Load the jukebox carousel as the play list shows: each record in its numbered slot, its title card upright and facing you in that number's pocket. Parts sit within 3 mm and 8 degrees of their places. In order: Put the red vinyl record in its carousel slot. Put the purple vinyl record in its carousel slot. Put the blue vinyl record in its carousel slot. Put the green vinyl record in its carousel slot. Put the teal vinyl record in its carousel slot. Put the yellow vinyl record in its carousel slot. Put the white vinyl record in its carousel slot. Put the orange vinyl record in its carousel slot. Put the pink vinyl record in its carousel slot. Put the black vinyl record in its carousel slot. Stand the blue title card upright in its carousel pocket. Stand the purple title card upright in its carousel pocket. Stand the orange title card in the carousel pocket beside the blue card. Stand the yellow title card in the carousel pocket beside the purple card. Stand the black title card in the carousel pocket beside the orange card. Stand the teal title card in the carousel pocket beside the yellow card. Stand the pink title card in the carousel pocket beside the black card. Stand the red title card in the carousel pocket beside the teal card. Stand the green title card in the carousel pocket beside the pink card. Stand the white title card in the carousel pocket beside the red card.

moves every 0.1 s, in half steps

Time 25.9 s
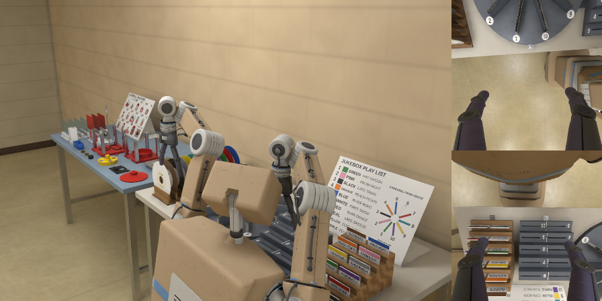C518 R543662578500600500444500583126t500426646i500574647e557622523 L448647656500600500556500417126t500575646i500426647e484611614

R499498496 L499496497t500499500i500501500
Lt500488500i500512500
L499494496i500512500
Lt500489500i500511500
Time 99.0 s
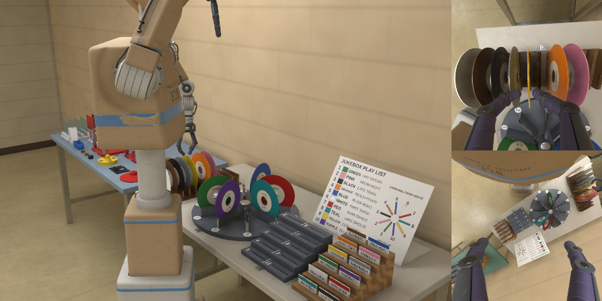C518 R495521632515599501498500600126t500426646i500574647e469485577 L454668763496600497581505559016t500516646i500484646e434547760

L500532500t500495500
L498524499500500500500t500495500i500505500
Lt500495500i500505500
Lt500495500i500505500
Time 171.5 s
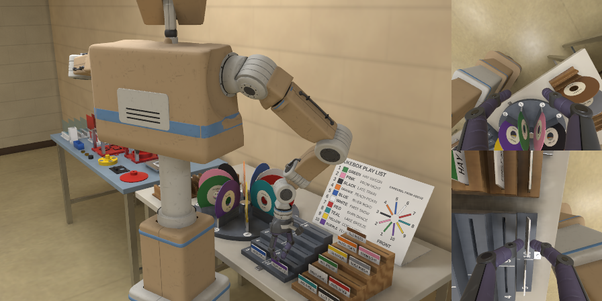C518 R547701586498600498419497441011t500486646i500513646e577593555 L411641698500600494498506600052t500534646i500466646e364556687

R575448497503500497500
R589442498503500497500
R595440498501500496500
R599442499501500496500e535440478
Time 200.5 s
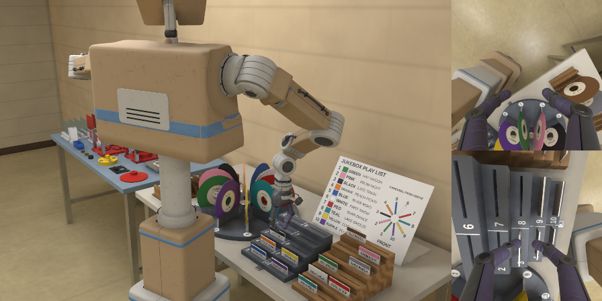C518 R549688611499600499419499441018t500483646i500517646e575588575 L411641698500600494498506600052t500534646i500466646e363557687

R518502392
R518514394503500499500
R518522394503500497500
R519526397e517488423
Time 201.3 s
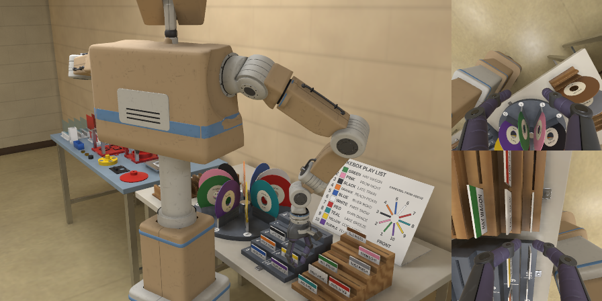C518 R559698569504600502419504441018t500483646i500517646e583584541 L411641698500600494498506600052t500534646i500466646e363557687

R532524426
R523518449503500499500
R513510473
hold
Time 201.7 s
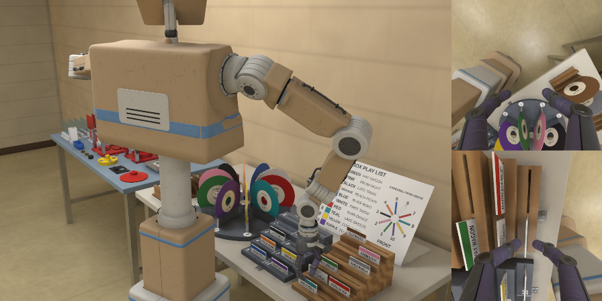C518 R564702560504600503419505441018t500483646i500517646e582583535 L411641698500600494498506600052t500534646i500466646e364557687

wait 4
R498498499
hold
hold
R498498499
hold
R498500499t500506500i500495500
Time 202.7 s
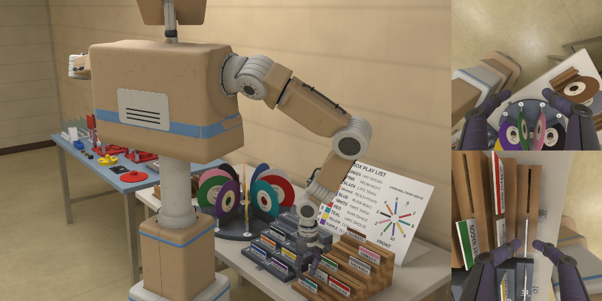C518 R564702560504600503419505441018t500483646i500517646e582583535 L411641698500600494498506600052t500534646i500466646e364557687

R500514500
R499528502t500506500i500495500
R498530499t500506500i500495500
R497522497t500506500i500495500
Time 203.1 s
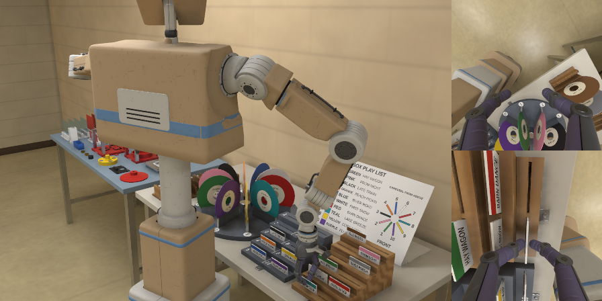C518 R563707560504600503419505441003t500491647i500511647e581587537 L411641698500600494498506600052t500534646i500466646e364557687

R499512497t500505500i500495500
Rt500501499i500495500
Rt500504498i500497498
Rt500507497i500492496
Rt500511495i500488494
R499498497
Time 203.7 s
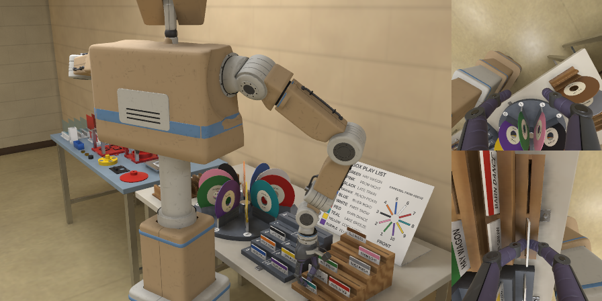C518 R563708560504600503419505441000t500494646i500508646e580588537 L411641698500600494498506600052t500534646i500466646e364557687

hold
Rt500509496
R499496497
R499486497
R498472499
R498446508
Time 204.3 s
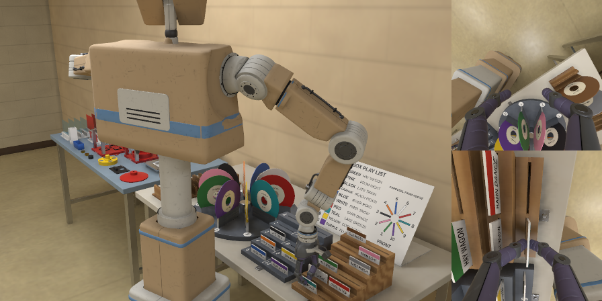C518 R563706560504600503419505441000t500494646i500509646e581586536 L411641698500600494498506600052t500534646i500466646e364557687

R499426521499500502500
R502422547497500503500
R503430575496500505500
R501452595496500505500e514492568
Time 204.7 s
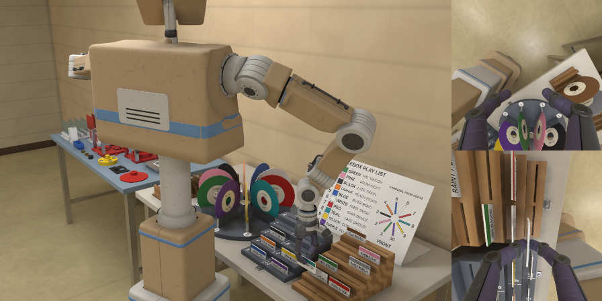C518 R563691569502600502419503441000t500494646i500509646e585579537 L411641698500600494498506600052t500534646i500466646e364557687

R499474605496500505500
R500500609494500504500
R496518602494500504500
R497522581497500503500
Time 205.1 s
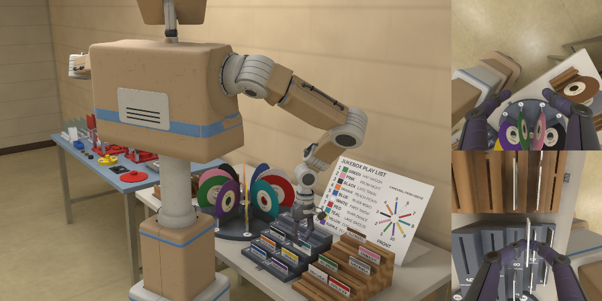C518 R563690591498600499419498441000t500494646i500509646e584583556 L411641698500600494498506600052t500534646i500466646e364556687

R497518556499500504500
R497510528499500502500
R499502508
hold
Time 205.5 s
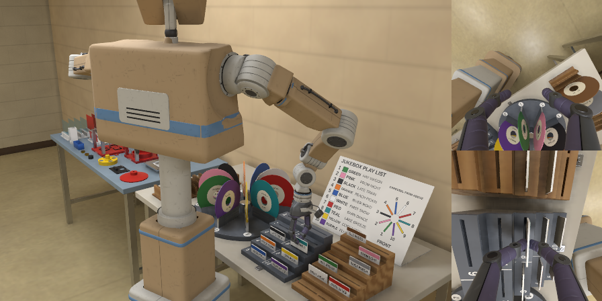C518 R563693599497600498419496441000t500494646i500509646e581585563 L411641698500600494498506600052t500534646i500466646e363556687

hold
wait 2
R501498496
R502498494
hold
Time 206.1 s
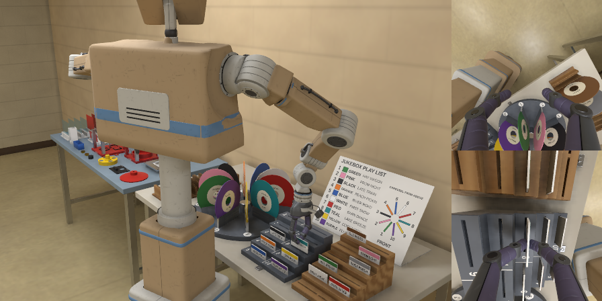C518 R563693599497600498419496441000t500494646i500509646e581585563 L411641698500600494498506600052t500534646i500466646e363556687

hold
hold
R501502503
R503504505
R501508504
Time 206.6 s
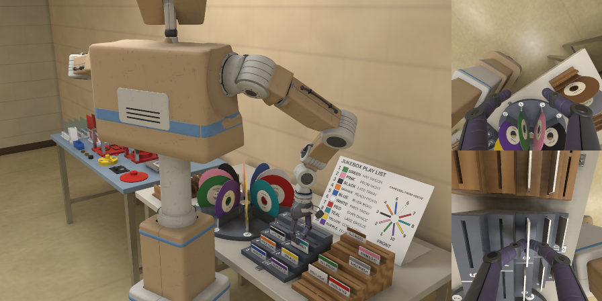C518 R563694600497600498419496441000t500494646i500509646e581586564 L411641698500600494498506600052t500534646i500466646e363556687

R500512500
R501514498
R501512498500500500500
R501508498
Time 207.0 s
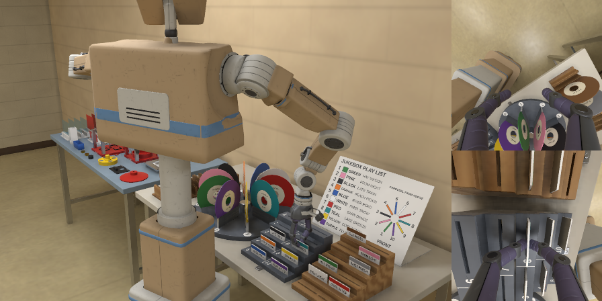C518 R564697600497600498419496441000t500494646i500509646e579587565 L411641698500600494498506600052t500534646i500466646e363556687

R499502497
hold
hold
R501498498t500506497i500490495
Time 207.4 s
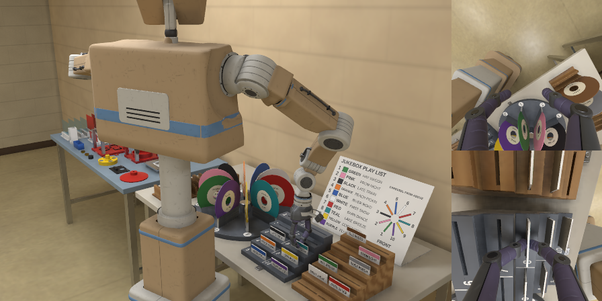C518 R563697600497600498419496441000t500494646i500509646e579588565 L411641698500600494498506600052t500534646i500466646e363556687

Rt500502499i500497499
Rt500499500i500501500
Rt500497500i500503500
Rt500496500i500504500
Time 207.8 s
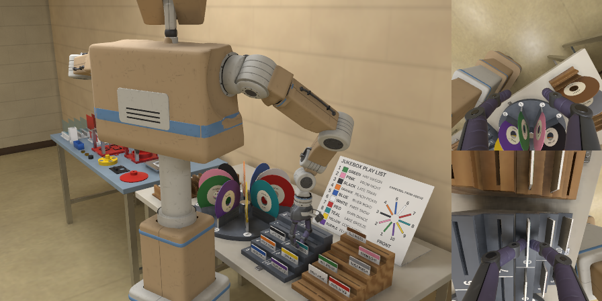C518 R564697600497600498419496441003t500491646i500511646e579588565 L411641698500600494498506600052t500534646i500466646e363556687

hold
Rt500496500i500501500
hold
Rt500496500
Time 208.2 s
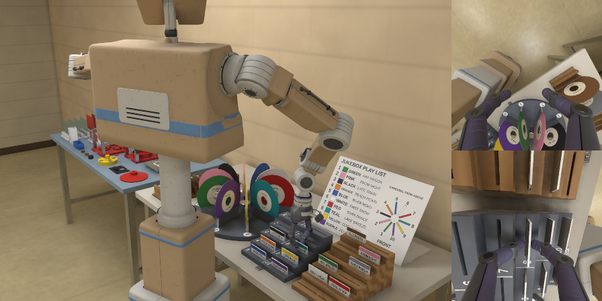C518 R563697600497600498419496441007t500489645i500513647e579588565 L411641698500600494498506600052t500534646i500466646e363556687

R501496498
R501494498t500496501
hold
R503494499
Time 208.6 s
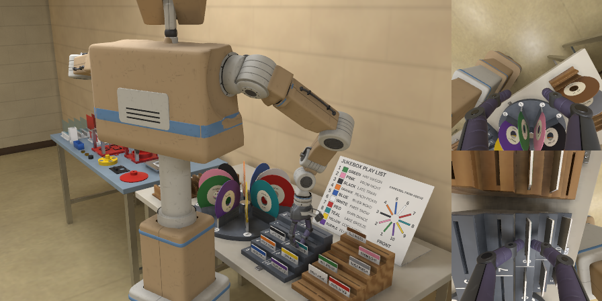C518 R563697600497600498419496441009t500488645i500513646e579587565 L411641698500600494498506600052t500534646i500466646e364556687

hold
hold
hold
R499496497
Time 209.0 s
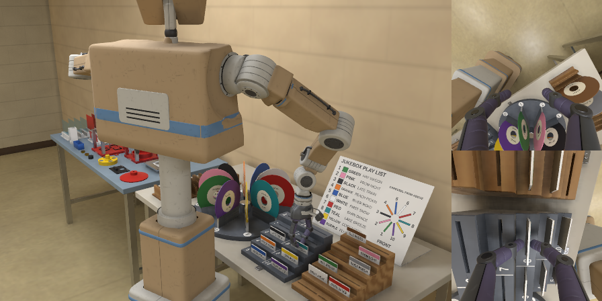C518 R564696600497600498419496441009t500487645i500513646e580587565 L411641698500600494498506600052t500534646i500466646e364556687

R499490497t500497502
R501484498
R501474498
R499468497t500501500
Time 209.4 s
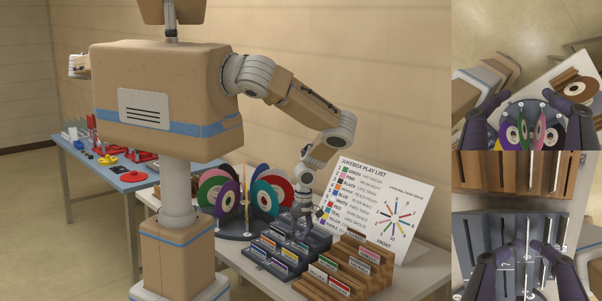C518 R564692600497600498419496441012t500485647i500513646e581586564 L411641698500600494498506600052t500534646i500466646e363556687

R499478497t500502499
Rt500502499
hold
R501498498
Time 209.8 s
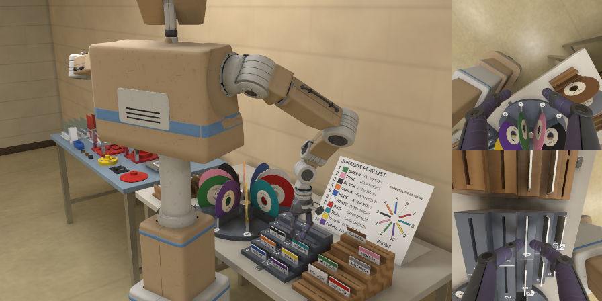C518 R564691600497600498419496441010t500487646i500513646e582584563 L411641698500600494498506600052t500534646i500466646e363556687

R504496495t500496500i500505500
R520484483
R542472469501500498500i500504500
R567462455503500497500
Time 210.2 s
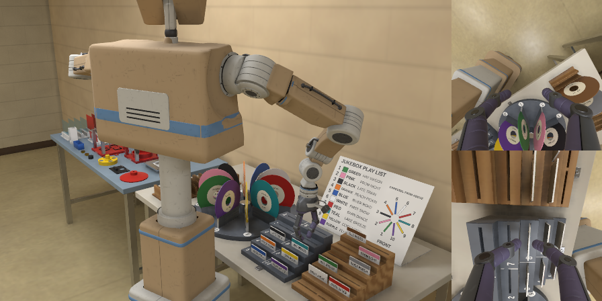C518 R569687596498600498419497441018t500483646i500517646e584582560 L411641698500600494498506600052t500534646i500466646e363556687

R583458445503500497500
R591460439503500497500
R592468437503500497500
R594476436503500497500
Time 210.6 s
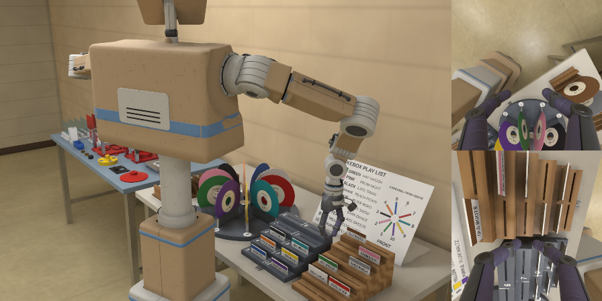C518 R588680584500600500419501441018t500483646i500517647e589572546 L411641698500600494498506600052t500534646i500466646e363556687

R596484437504500495500
R596496437504500495500
R591506439
R576512449503500497500
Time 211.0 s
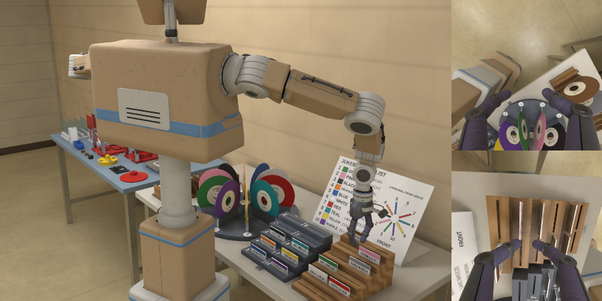C518 R608680572503600503419504441018t500483646i500517647e590568537 L411641698500600494498506600052t500534646i500466646e363556687

R551512466
R525506481501500496500
R506500494
hold
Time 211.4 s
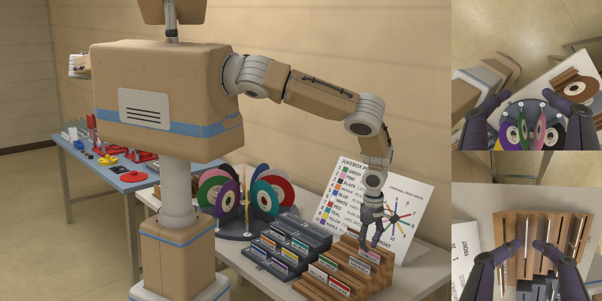C518 R613682568504600503419505441018t500483646i500517647e589569537 L411641698500600494498506600052t500534646i500466646e364556687

hold
R498498499
R498500499t500506499i500495500
R497514501
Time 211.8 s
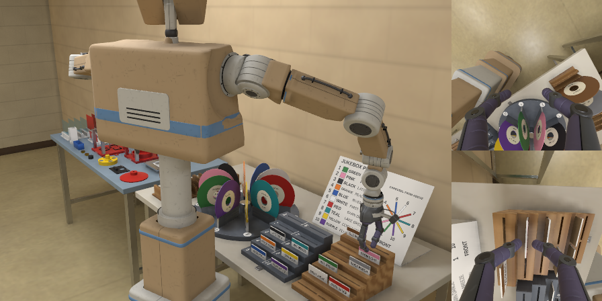C518 R613682568504600503419506441013t500485646i500515647e589569537 L411641698500600494498506600052t500534646i500466646e364556687

R497526503t500506500i500495500e498518525
R497528501498502499500t500504500i500495500
R498520499t500504500i500495500
R497510497t500505500i500495500
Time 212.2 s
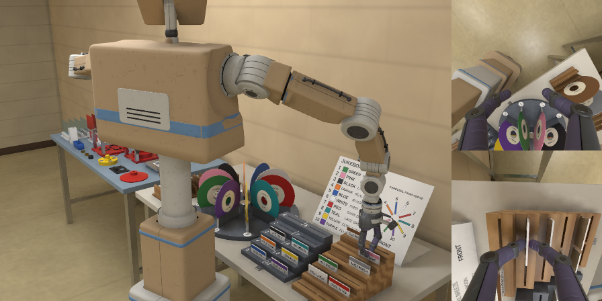C518 R613688569504600503419505442002t500491646i500510647e589572541 L411641698500600494498506600052t500534646i500466646e364556687

Rt500505500i500495500
Rt500501499i500498499
Rt500503498i500493497
Rt500507496i500488494
Rt500509496i500488494
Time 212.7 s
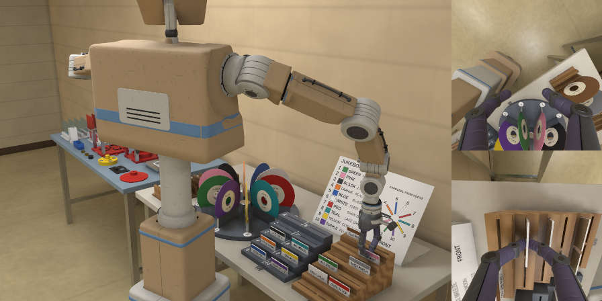C518 R613688569504600503419505442000t500492646i500508646e589573541 L411641698500600494498506600052t500534646i500466646e363556687

Ri500488494
R498498499
R498496499
R498486499
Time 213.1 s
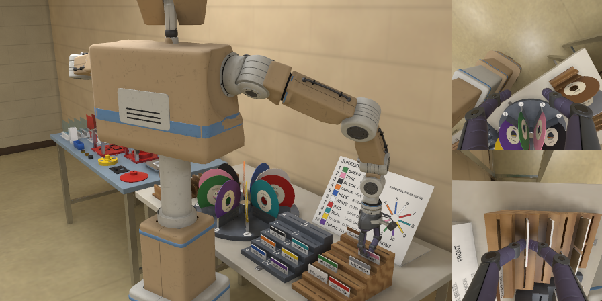C518 R613688569504600503419505442000t500493646i500507646e589573541 L411641698500600494498506600052t500534646i500466646e363556687

R498474499
R492452506
R482434517
R463434536499500502500
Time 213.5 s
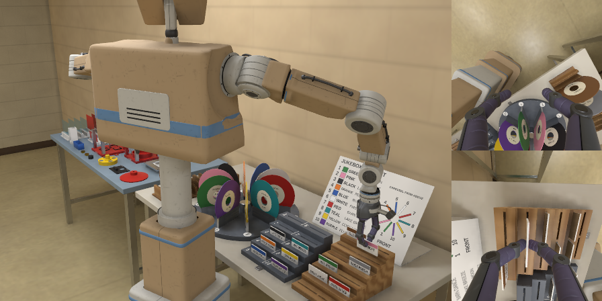C518 R611678571505600503419505442000t500493646i500507646e590567537 L411641698500600494498506600052t500534646i500466646e363556687

R443442557499500504500
R430460572
R425478576497498503500
R423496576497500503500
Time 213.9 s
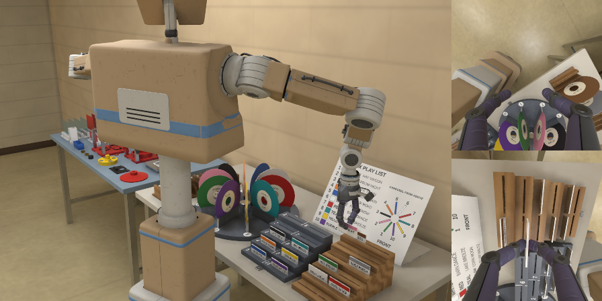C518 R597671586503600501419503441000t500493646i500507646e591566541 L411641698500600494498506600052t500534646i500466646e364556687

R423508576497500503500e496524577
R423518576498500506500
R426524573
R426530573499500504500
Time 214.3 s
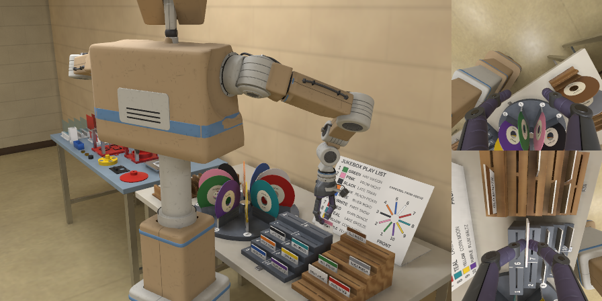C518 R581676602500600500419500442000t500493646i500507646e589572557 L411641698500600494498506600052t500534646i500466646e364556687

R426532571
R426530571497500503500
R428526571
R430526574499500502500
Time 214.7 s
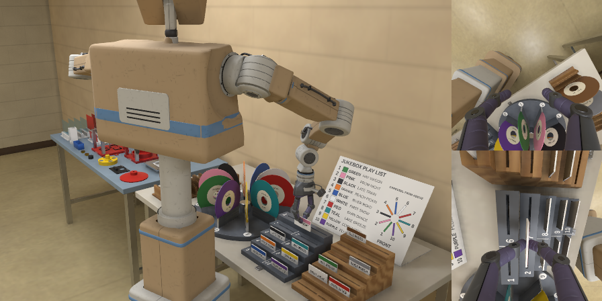C518 R566682617498600498419497442000t500493646i500507646e581580574 L411641698500600494498506600052t500534646i500466646e363556687

R434528567499500502500
R447524552
R460518538
R481508519
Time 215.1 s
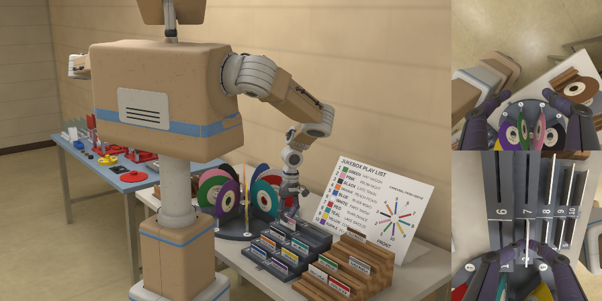C518 R556687628497600497419496442000t500493646i500507646e571585587 L411641698500600494498506600052t500534646i500466646e363556687

R494502504
hold
hold
R503502499499500502500
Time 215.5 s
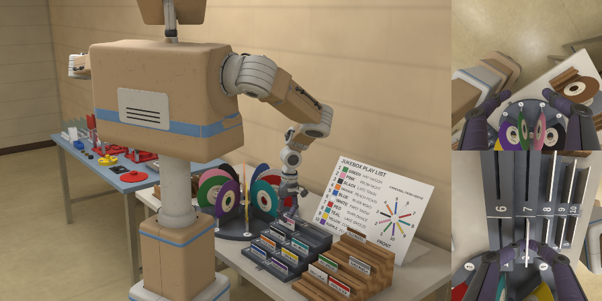C518 R556688628497600498419496442000t500493646i500507646e570585588 L411641698500600494498506600052t500534646i500466646e363556687

R504506501
R502510501
R499512497
R499512496
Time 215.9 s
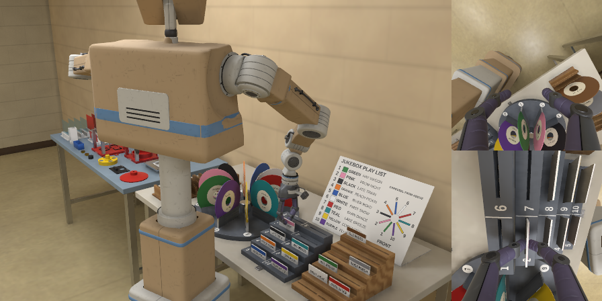C518 R556690629496600497419495442000t500493646i500507646e568586589 L411641698500600494498506600052t500534646i500466646e363556687

R501512496
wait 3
Rt500506497i500491496
Rt500502499i500497499
Rt500499500i500501500
Rt500497500i500503500
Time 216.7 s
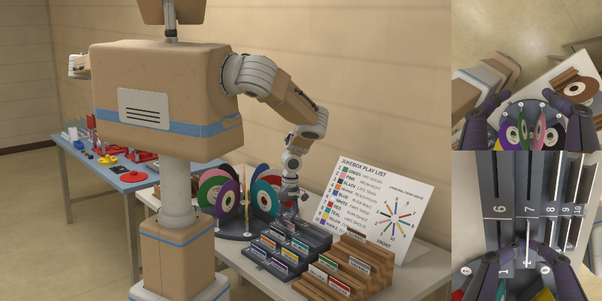C518 R556692629496600497419496442000t500492646i500508646e567587589 L411641698500600494498506600052t500534646i500466646e363556687

Rt500497500i500503500
hold
Rt500498500
hold
